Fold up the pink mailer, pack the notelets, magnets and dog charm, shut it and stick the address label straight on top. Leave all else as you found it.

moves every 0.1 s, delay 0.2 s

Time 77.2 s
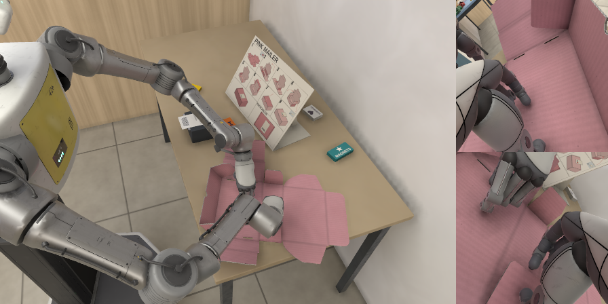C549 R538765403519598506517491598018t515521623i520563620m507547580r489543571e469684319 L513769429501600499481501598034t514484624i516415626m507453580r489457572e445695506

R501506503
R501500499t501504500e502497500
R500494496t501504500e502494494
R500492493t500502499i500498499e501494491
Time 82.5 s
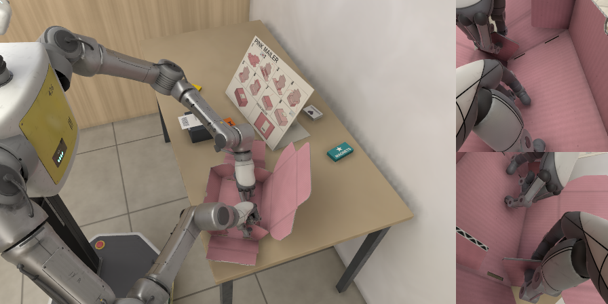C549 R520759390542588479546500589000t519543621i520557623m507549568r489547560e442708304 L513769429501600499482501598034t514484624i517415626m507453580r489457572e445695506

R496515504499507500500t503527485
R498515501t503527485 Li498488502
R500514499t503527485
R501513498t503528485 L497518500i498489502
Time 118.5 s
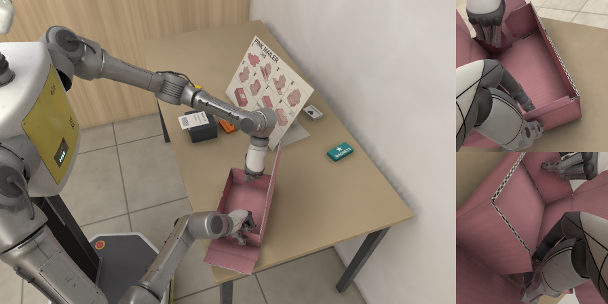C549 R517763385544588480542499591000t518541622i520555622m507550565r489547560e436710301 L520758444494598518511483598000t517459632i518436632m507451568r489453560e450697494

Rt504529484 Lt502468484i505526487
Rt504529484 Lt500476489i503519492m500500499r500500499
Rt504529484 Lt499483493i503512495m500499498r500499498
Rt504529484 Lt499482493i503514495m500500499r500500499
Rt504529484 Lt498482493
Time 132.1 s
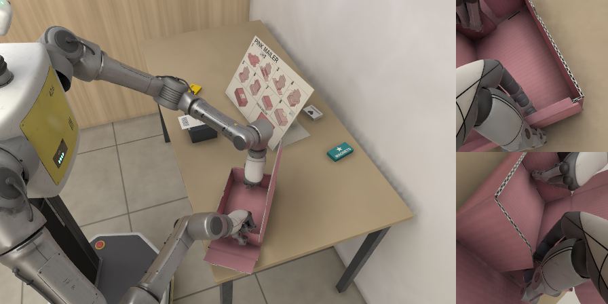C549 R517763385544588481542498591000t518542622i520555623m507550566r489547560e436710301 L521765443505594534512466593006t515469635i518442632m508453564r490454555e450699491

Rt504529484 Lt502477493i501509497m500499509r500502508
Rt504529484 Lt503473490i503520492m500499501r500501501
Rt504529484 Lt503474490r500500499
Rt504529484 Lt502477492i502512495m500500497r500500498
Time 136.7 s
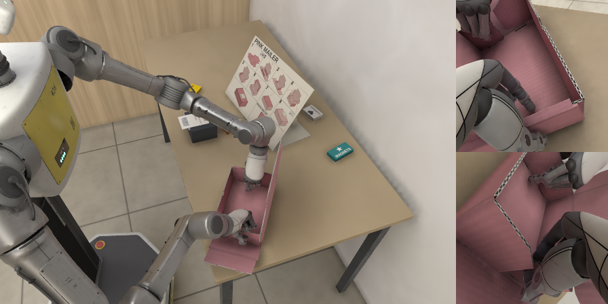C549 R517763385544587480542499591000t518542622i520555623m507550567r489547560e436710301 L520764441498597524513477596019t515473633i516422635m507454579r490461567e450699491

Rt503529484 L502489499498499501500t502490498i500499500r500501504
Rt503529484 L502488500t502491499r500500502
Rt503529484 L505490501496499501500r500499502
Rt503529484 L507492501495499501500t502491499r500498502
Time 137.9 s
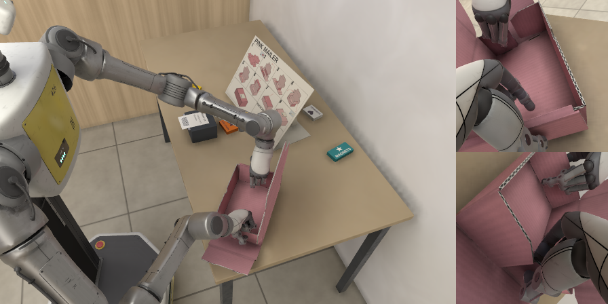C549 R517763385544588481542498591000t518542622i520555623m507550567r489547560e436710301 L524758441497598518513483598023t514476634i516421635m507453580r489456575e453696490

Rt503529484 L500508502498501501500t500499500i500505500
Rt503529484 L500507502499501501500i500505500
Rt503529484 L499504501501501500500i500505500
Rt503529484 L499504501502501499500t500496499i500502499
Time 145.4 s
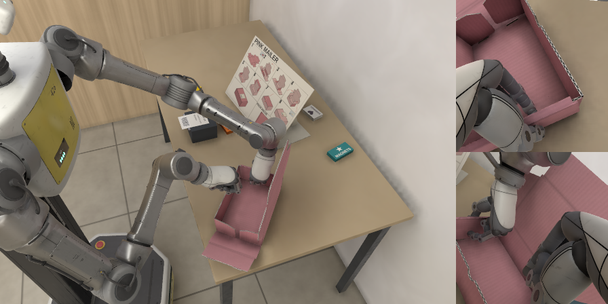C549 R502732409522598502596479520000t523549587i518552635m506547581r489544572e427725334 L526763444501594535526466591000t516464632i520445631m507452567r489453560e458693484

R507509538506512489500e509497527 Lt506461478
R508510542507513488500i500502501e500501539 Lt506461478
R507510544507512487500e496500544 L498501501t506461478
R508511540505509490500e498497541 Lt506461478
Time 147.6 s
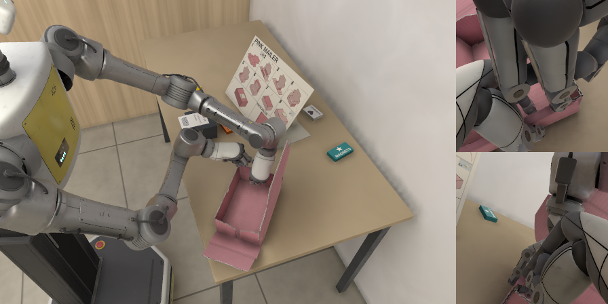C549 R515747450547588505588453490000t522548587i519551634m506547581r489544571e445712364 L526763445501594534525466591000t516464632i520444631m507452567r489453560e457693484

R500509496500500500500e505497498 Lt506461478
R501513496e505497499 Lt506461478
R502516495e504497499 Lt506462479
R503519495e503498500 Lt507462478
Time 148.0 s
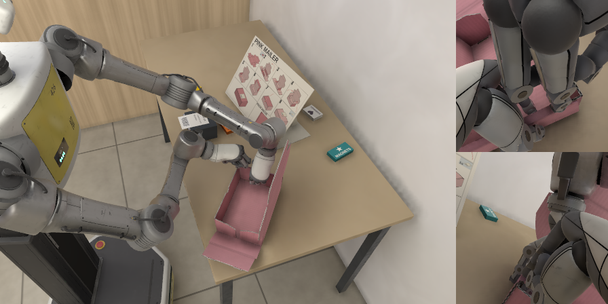C549 R515749449548587505587452490000t522548587i519553635m506547581r489544571e448710364 L526763445501594535526466591000t516463632i520444632m507452567r489453560e458693484

Ri500498499 Lt507461478i503519490
Lt506461478i503520490
Ri499498499 Lt506462478
Ri499499500 Lt506462479
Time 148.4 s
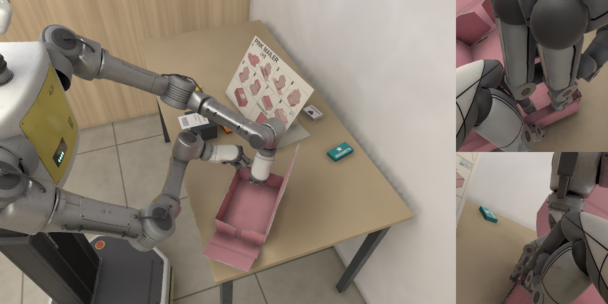C549 R514749449549587506587451490000t522548587i519554635m506547581r489544571e449708363 L526763445501594535526466590000t516463632i519443632m507452567r489453560e458693483

Lt506462479
Lt506462479
Ri500498499 L499501499501499500500t506462479
R503519494 L499501499503499499500t506462479
Ri500496499 L499502499505499498500t506462479
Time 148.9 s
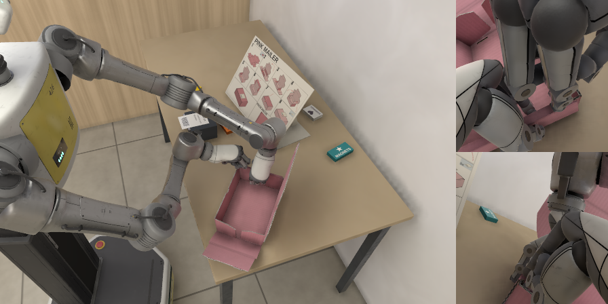C549 R514749449549587506587451490000t522548587i518553635m506547581r489544571e450708363 L526763445501594535526466590000t516463632i518444632m507452567r489453560e458693483

R503520494 L499502498506499498500t506462478
R503521494 L499502498507499498500t506462479
Ri500496499 L499503498507500497500t506462479
R504522493i500495498 L499503498507500497500t506461479
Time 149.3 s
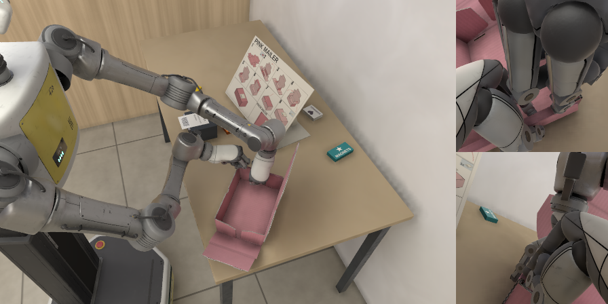C549 R514749449550587506587451490000t522548587i518555635m506547581r489544571e449709363 L526763445502592539525461589000t516464632i518443632m507452567r489453560e458693483

Ri501494498 Lt506461479
Ri501492497 Lt506461479
Ri501492497 Lt506461479
Ri501492497 Lt506462479
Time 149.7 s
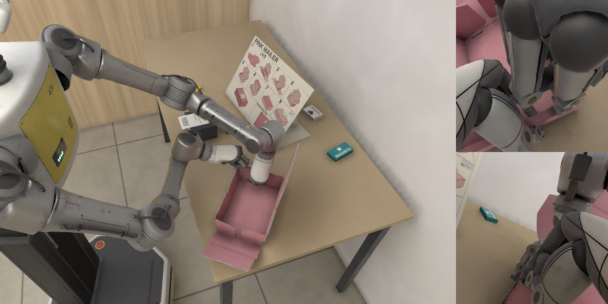C549 R514750449550586506586451490000t522548587i518555635m506547581r489544571e449709363 L526763445503591541524459588001t516464632i518442632m507452567r489453560e458693482

Ri501492497 Lt506462479
Ri501492497 Lt505462479
R504518494i501491496 Lt505461479
R504504497 Lt505461479
R503492499i501492497 Lt505461479
R499483500 L499502498506500498500t505461479
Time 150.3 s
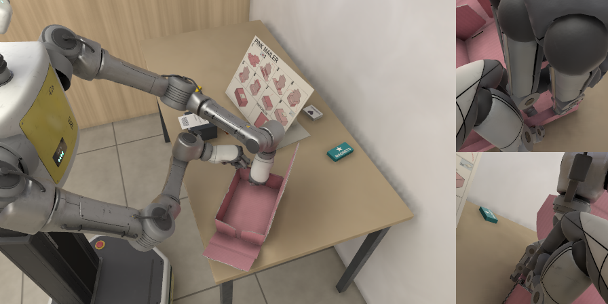C549 R515749449549587505587452490000t522547587i519551634m506547581r489544571e450709363 L526763445503591541524459588001t516464632i518442632m507452567r489453560e458693483

R495478495500499501500i501497498e508495492 L497502498t505462479
R491479481498493504500i500501500e512495471 L495502497504498499500t505462479
R489482467496488507500i500502501e513496451 L494502497503497499500t505462479
R487485456495483510500e513493437 L494502497502498499500t505462479
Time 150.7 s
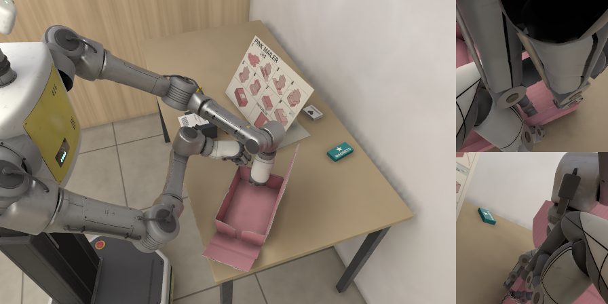C549 R514743448546588505588454492000t522546587i520547633m506547581r489544571e451708361 L526763444503591542524459588000t517463631i518442632m507452567r489453560e458693483

R486487449495480511500e512487429 L494501497502498499500t505462479
R486488448494480512500i499503501e510480428 L494501497501497500500t505462479
R485488448494480512500e507474431 L494501497501497500500t505462479i504522489
R486488449495480511500e504469432 L494501497500498500500t505462479
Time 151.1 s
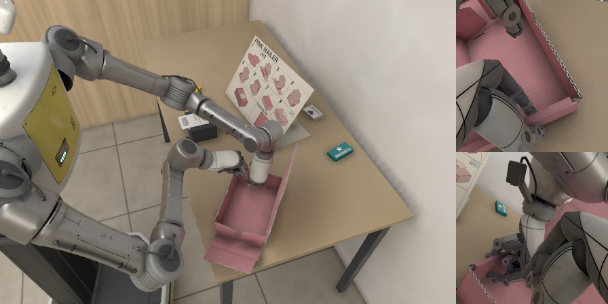C549 R508737429531595509593467519000t522547587i519549634m506547581r489544571e457705335 L524763443501592539522462590000t517463631i518442632m507452567r489453560e456695485

R488490448496481509500e500465434 L494501497499498500500t505462479
R492492447497484506500e494465437 L493500498499497500500t505462479
R495492446498486504500e488464440 L493500498499497501500t505462479
R495493445498486503500e483461443 L494500498498497501500t505462479
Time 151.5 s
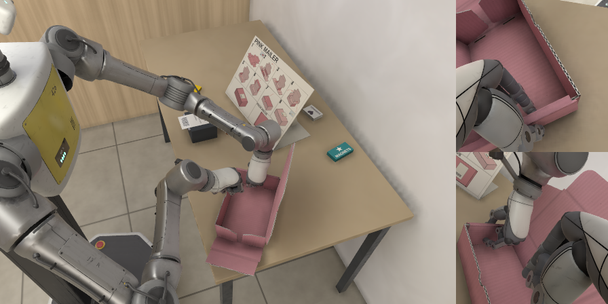C549 R502733406516598508587482547000t522548587i519551634m506547581r489544571e458692306 L522763442499593537519464591000t517463631i519442632m507452567r489453560e455696486

R495493445498487502500e480458447 L495500498498498501500t505462479
R496494446499487502500e479454452 L496500499t505462479
R496494449499487503500e479454459 L497500499500499500500t505463479
R497494456499489502500e482459469 Lt505463479
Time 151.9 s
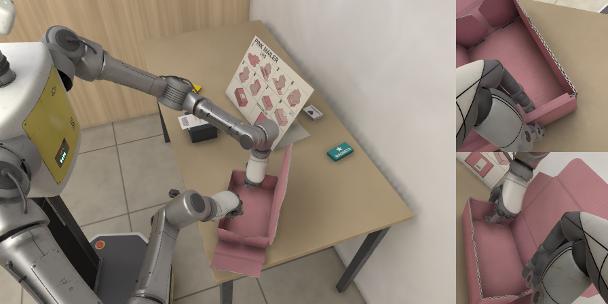C549 R500730383511599508576487563000t522548587i519551634m506547581r489544571e451676281 L520763441497594534517467593000t517462631i519442632m507451567r489453560e453697488

R498496468499492502500 Lt505463479
R499498484 Lt505463479
Lt505463479
R499499501 Lt505463479
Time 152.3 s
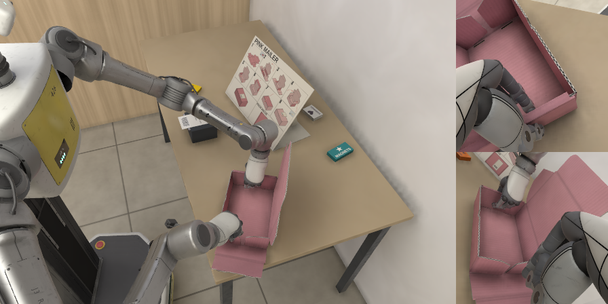C549 R499728366507599508566489574000t522548587i519551634m506547581r489544571e442659266 L520763441497594534516467593000t517462631i519442632m507451567r489453560e453698488

Lt505463479
Lt505463479
Lt505463479
R499500501 Lt505463479
Lt505463479
R499500501 Lt505463479
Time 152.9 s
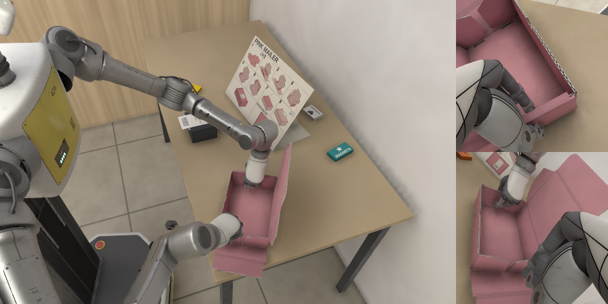C549 R499728365507599508567490574000t522548587i519551634m506547581r489544571e442657266 L520763441497594534516467593000t517462631i519442632m507451567r489453560e453698488

Lt505463479
Lt505463479
Lt505463479
Rt500501504i499506501 Lt505463479
Rt497497524i497523505 Lt505463479
Rt492476544i497543504 Lt505463479
Rt488451541i498553499 Lt505463479
Rt490448521i500540496 Lt505463479
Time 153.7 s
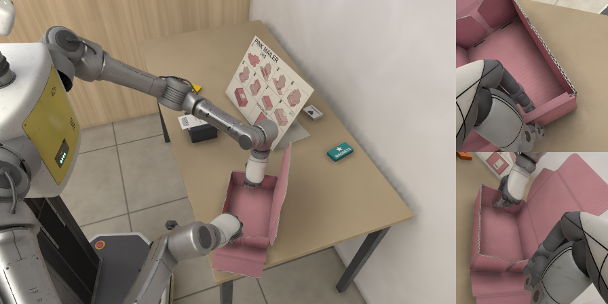C549 R499728365507599508567490574000t521547602i517564638m506547581r489544571e442658266 L520763441497594534516467593000t517462631i519442632m507451567r489453560e453698488

Rt495467503 Lt505463479
Rt498486497 Lt505463479
Lt505463479
Lt505463479
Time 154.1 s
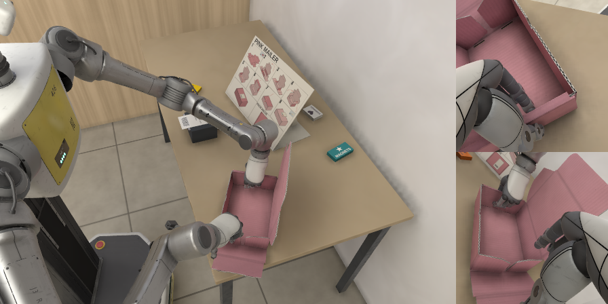C549 R499728365507599508567490574069t509493634i516610635m506547581r489544571e442658266 L520763441497594534516467593000t517462631i519442632m507451567r489453560e453698488

Re497510501 Lt505463479
Rt500499500e490525501 Lt505463479
Re486535502 Lt505463479
Re484538504 Lt505463479
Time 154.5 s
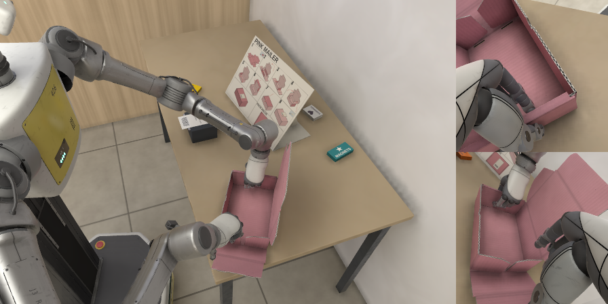C549 R499728366507599507567490574072t509490633i516610635m506547581r489544571e441659266 L520763441497594534516467593000t517462631i519442632m507451567r489453560e453698488

Re484540507 Lt505463479
R499499502e484542511 Lt505463479
Re483545515 Lt505463479
Re482546519 Lt505463479
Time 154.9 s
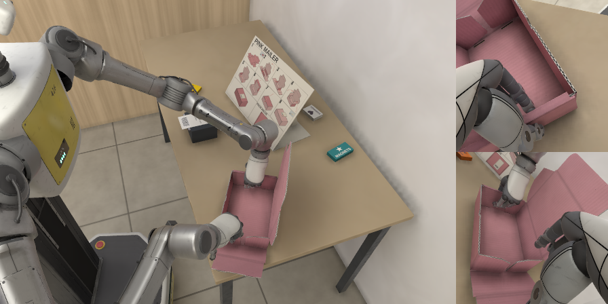C549 R499728365506599508567490574073t509490633i516610635m506547581r489544571e434675267 L520763441497594534516467593000t517462631i519442632m507451567r489453560e453697488

Re482547524 Lt505463479
Re482547529 Lt505463479
R499500501e485542530 Lt504463479
Re492524520 Lt504463479
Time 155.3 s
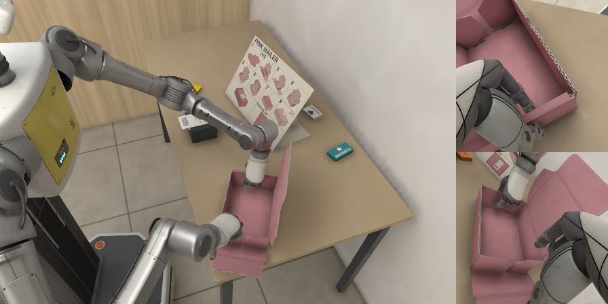C549 R499728366507599508567490574073t509490633i516610635m506547581r489544571e423700278 L520763441497594534516467593000t517462631i519442632m507451567r489453560e453697488

Lt504463479
Lt504463479
Lt504463479
Lt504463479
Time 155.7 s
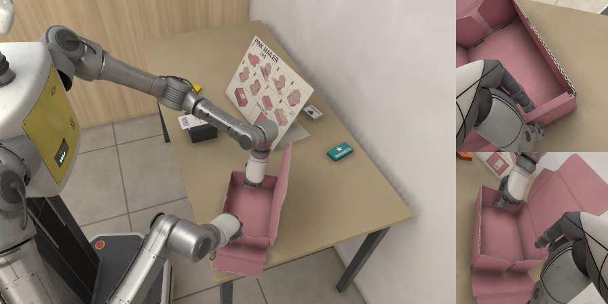C549 R499728366507599508567490574073t509490633i516610635m506547581r489544571e421706282 L520763441497594534516467593000t517462631i519442632m507451567r489453560e453697488

R499500494500499499500t501504501i500497501 Lt504463479
R499501483500496499500t501508501i500493501 Lt504463479
R499503472501494500500t502510500i500490500 Lt504463479
R500506463501493500500t502510500i500490500 Lt504463479
R500507458501492499500t502510500i500491500 Lt504463479
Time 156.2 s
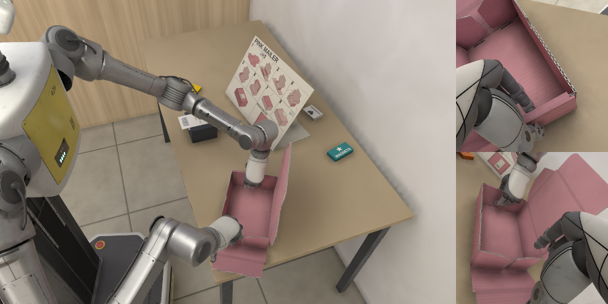C549 R499729361507599508563489577063t510496634i516604636m506547581r489544571e418701276 L520763441497594534516467593000t517462631i519442632m507451567r489453560e453697488

R500506457502492499500t502510500i500491500e486474474 Lt504463479
R500507461502493499500t502511500i500490499e488478480 Lt504463479
R499511468501494499500t502511500i500491499e491484486 Lt504463479
R499515477501496499500t500504500i500496500m500500499e493493493 Lt504463479
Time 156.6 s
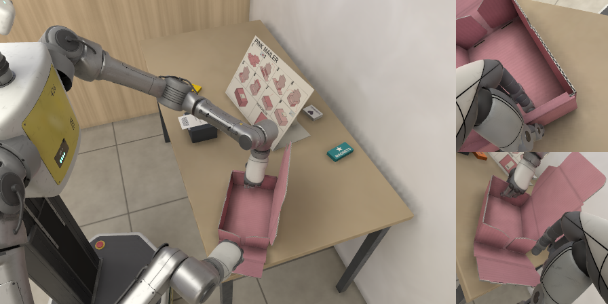C549 R499732345507599511555487582047t511507634i516593636m506547581r489544571e412693267 L520763441497594534516467593000t517462631i519442632m507451567r489453560e453697488

R498520486t501518498i501483498m500500497r500500498 Lt504463479
R497524492501500499500t500499500i500498500m501500500r500500501 Lt504463479
R498525496502499498500t500499500i500501500m500500501r500500501 Lt504463479
R498526499503499498500t499495501 Lt504463479
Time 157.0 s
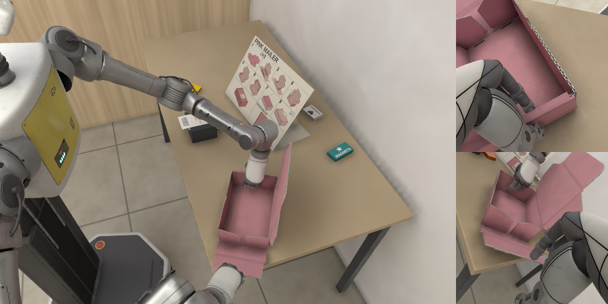C549 R499740333508599514550484585023t514523633i517578634m506547579r489544570e407690263 L520763441497594534516467593000t517462631i519442632m507451567r489453560e453698488

R500526502503499498500 Lt504463479
R500525505503498498500 Lt504463479
R501524509504498498500 Lt504463479
R501520513504499498500 Lt504463479
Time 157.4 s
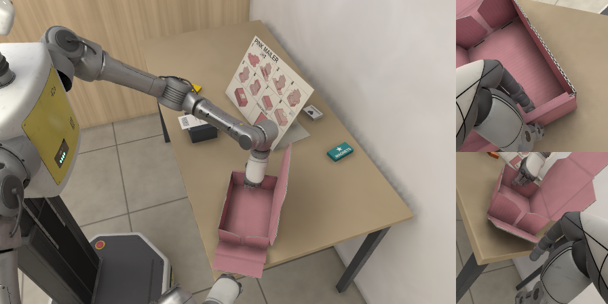C549 R499750333510598518548479585030t513518634i517583635m506547580r489544572e405694265 L520763441497594534516467593000t517462631i519442632m507451567r489453560e453698488

R501513515503500498500 Lt504463479
R502502515502500498500 Lt504463479
R502492513502499499500 Lt504463479
R502483514502498499500 Lt504463479
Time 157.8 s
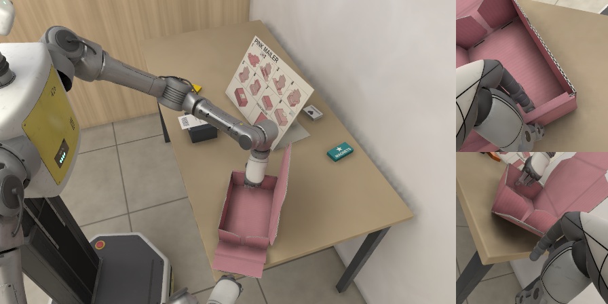C549 R500759338513596524546473585030t513519634i517583635m506547580r489544572e405700270 L520763441497594534516467593000t517462631i519442632m507451567r489453560e453698488

R503478517502497498500 Lt504463479
R504477521502496499500 Lt504463479
R504479524502496499500 Lt504463479
R505481526502496499500i499500501 Lt504463479
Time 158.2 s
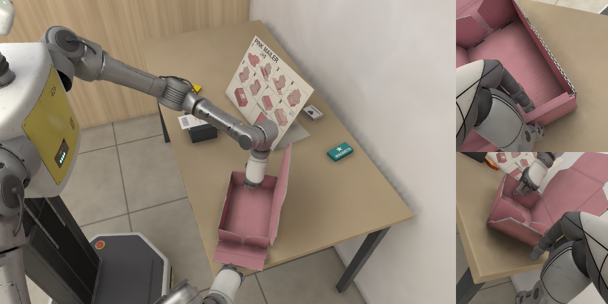C549 R501753344514595527543470585030t513519634i517583635m506547580r489544572e408700271 L520763441497594534516467593000t517462631i519442632m507451567r489453560e453698488

R505484527502496499500 Lt504463479
R506486528503496499500 Lt504463479
R506487528504495498500 Lt504463479
R505490529505495498500 Lt504463479
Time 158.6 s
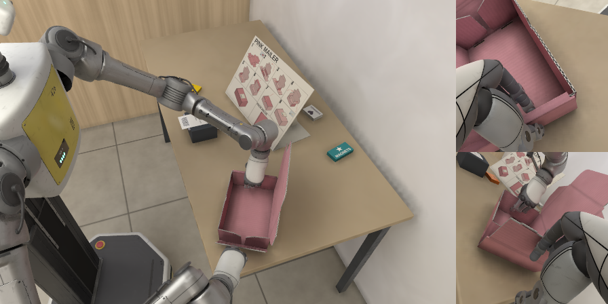C549 R504745357513594531536466587030t513519634i516583636m506547580r489544572e416701275 L520763441497594534516467593000t517462631i519442632m507451567r489453560e453698488

R505493530505496498500 Lt504463479
R505498530506497498500 Lt504463479
R505502529507498497500i501500499 Lt504463479
R505507527507498497500 Lt504463479
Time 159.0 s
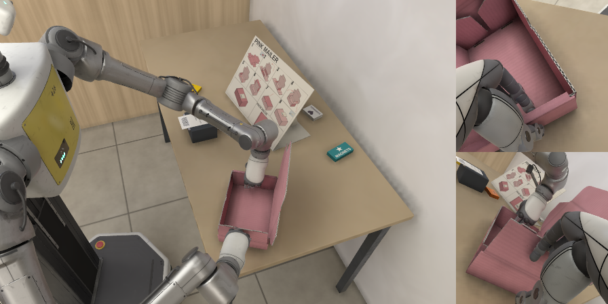C549 R507741368513592538530460587030t513519634i516583636m506547580r489544572e421703279 L520763441497594534516467593000t517462631i519442632m507451567r489453560e453698488

R504511523506498498500 Lt504463479
R504513519505499498500i500503500 Lt504463479
R503514515504500499500 Lt504463479
R503513512501500500500i499505501 Lt504463479
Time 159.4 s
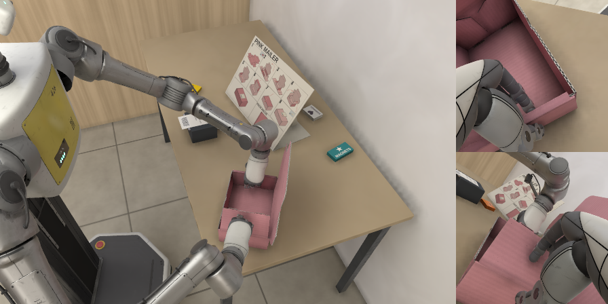C549 R509744379515587547526450583029t513519634i517580635m506547580r489544572e424709288 L520763441497594534516467593000t517462631i519442632m507451567r489453560e453698488

R504512511497500501500 Lt504463479
R505510510491500502500i499504501 Lt504463479
R505509509484500504500 Lt504463479
R505507508481500505500 L499500501t504463479
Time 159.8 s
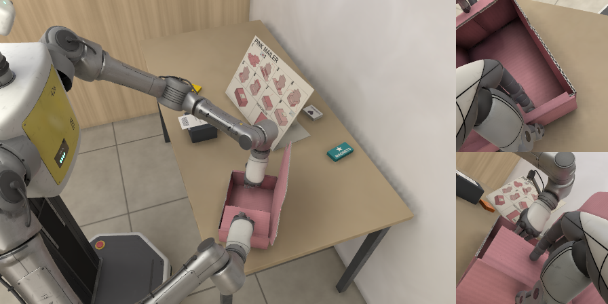C549 R511750385514587548526450583031t513519634i516584635m506547580r489544572e428711294 L520763441497594534516467593000t517462631i519442632m507451567r489453560e453698488

R506507506480501506500 Lt504463479
R506507505480501506500i500499500 Lt504463479
R506508505480500506500i500498500 Lt504463479
R505509504481500505500t500503499e524494522 Lt504463479
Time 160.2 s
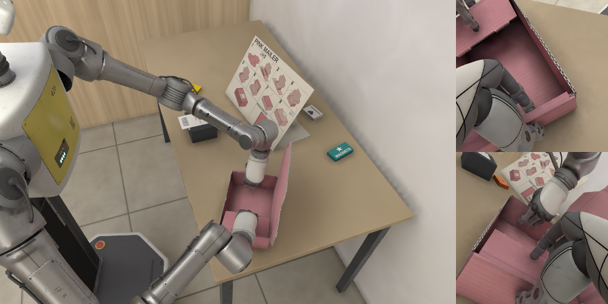C549 R513754387508596526528473592032t513518634i516586636m506547580r489544572e436708297 L520763441497594534516467593000t517462631i519442632m507451567r489453560e453698488

R504511503484500504500t501509499i501492499m500500498r500500498 Lt504463479
R502512502488500503500t501509499i501493499m500500497r500500497 Lt504463479
R502511502491500502500t501509499m500500496r500500497 Lt504463479
R501508501494500502500t501510499i500496500m500500497r500500497 Lt504463479
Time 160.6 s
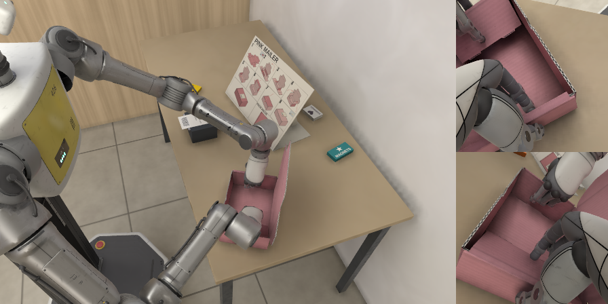C549 R516758387500600499529501596030t513519634i516583635m506547580r489544571e446705305 L520763441497594534516467593000t517462631i519442632m507451567r489453560e453698488

Rt501511499i500496500m500500497r500500497 Lt504463479
Rt501508499i500499500m500500497r500500497 Lt504463479
Rt501506499i500501500m500500497r500500497 Lt504463479
Rt500504499i499502500m500500497r500501498 Lt504463479
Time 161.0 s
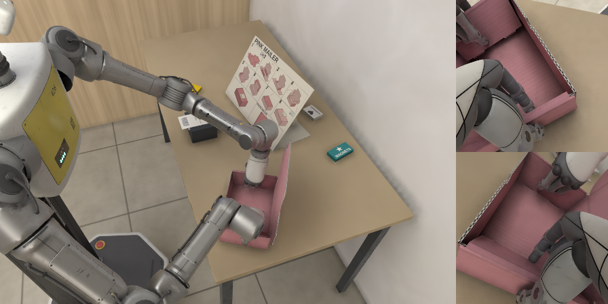C549 R516761387497599489529511595025t514521634i517578635m506547575r489544567e449704309 L520763441497594534516467593000t517462631i519442632m507451567r489453560e453698488

Rt501515498i500492499m501500500r500501500 Lt501480492i501512495
R499501501501500501500t502517497i501489498m500500501 Lt500501500i500501500
R500501500500500502500t502520496i502487498 Li500499500
R500500499500500502500t502521496i502488498
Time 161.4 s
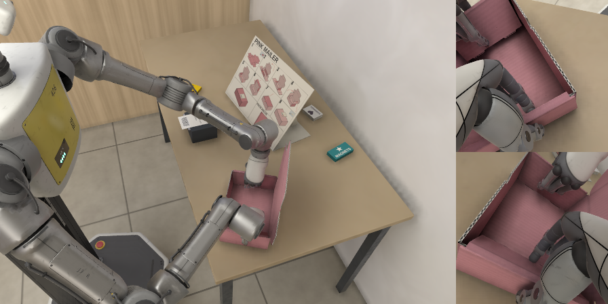C549 R516762387497599489529511595025t514521634i516578635m507547572r489544564e449704309 L520763441497594534516467593000t517462631i519442632m507451567r489453560e453698488

R500499499500500502500t501520496i501489498 Lt500498499i500498500r500499500
R500499500t501520495i501489497 Lt500498499i500498500
R500499500501500502500t502522494i501489497 L499499499t500502499i500494501m500500501r500500501
R500499499501500502500t502523493i501489497 Lt499507501i499487503m500500504r500502505
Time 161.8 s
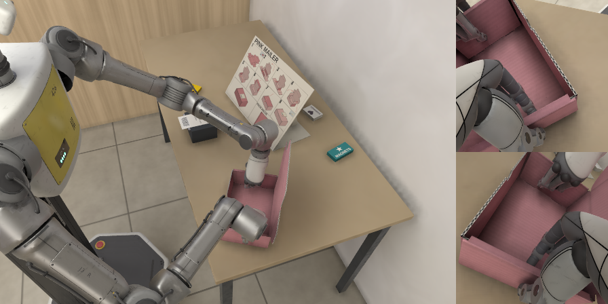C549 R517762386494599488529513595012t515529633i518568634m507547573r489545565e450703309 L520763442496594534516467593004t516467632i519441632m507452567r489453560e453698488

R500499498500500502500t502524493i501488497m500500499 Lt498512502i498483503m500501506r500503507
Rt502524492i502487496r500500499 Lt498512502m499500506r500503507
R499499498t501524492i502484495 Lt499506501i499493500m499500507r500501505
R498498497t501525491i502483494 Lt500500501i499497500m500500506r500501504
